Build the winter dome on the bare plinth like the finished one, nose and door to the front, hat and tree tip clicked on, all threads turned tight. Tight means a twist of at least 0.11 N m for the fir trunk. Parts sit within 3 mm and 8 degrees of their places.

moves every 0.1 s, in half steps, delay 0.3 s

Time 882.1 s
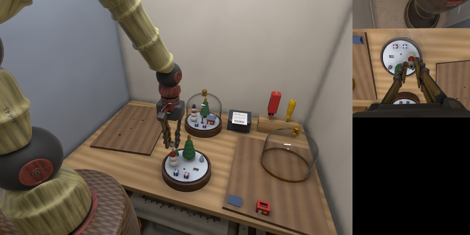C533 R492624397500600500405500530022e448474349

hold
hold
R498496496
hold
hold
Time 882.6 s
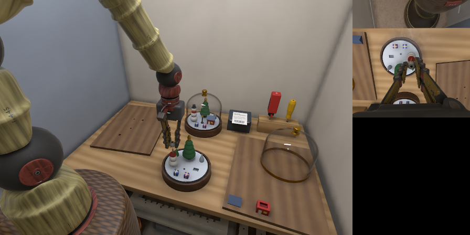C533 R492624398500600499405500530022e448474350

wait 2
R498506496
R498514496502498499500
R498516496
R498514496
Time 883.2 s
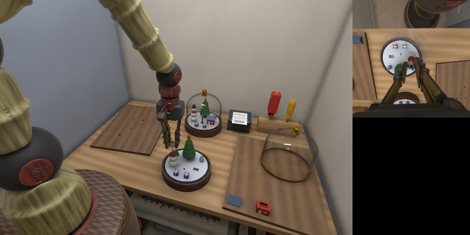C533 R492624398500600500405500530022e448474349

R499516498
R497516499
R497516499
R497516497
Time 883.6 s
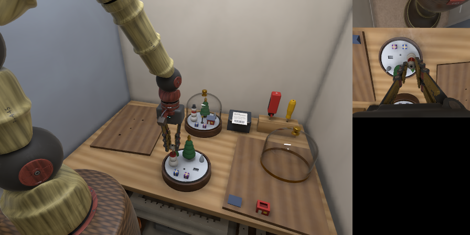C533 R492629397500600500404500529022e450476351

R498516496
R498514496
R496510495
hold
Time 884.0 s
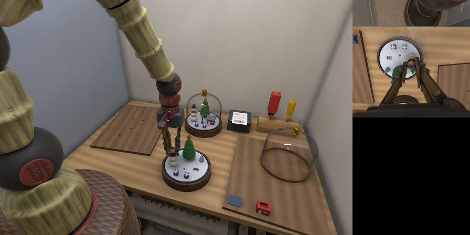C533 R492633398500600501404500529022e452478353

hold
hold
R496498495498500501511
hold
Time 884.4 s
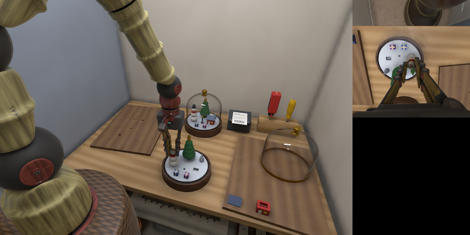C533 R492634398500600500404500529022e453478354

hold
hold
hold
hold
hold
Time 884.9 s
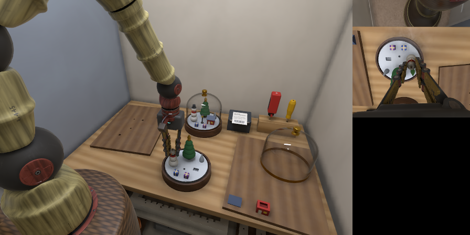C533 R492634397500600500404500529032e453479354

hold
hold
R500480500
R498462505500500500496
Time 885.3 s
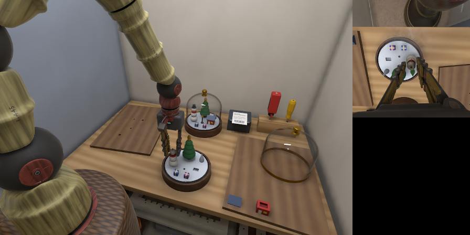C533 R492634397500600500404500529033e453479354

R492448530
R484444558
R480458586
R476482601
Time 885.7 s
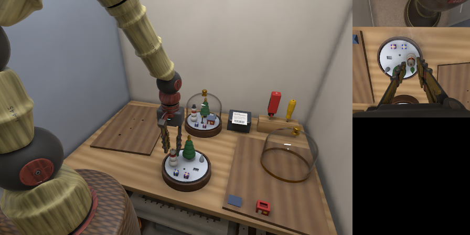C533 R492629398500600500404500529033e451477353

R476500607
R476508607
R476512606
R474512606
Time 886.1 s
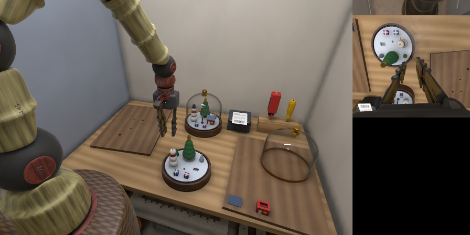C533 R487623418500600499404501529029e448476358

R474512606
R476512607
R476512606
R476512606
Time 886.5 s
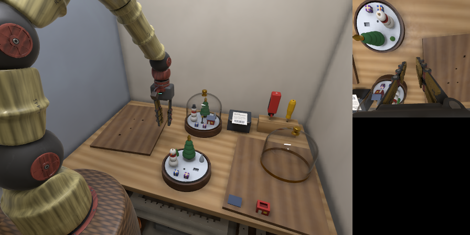C533 R482625441500600498404500529029e448483373

R476512607
R476514606
R477516605
R477520605
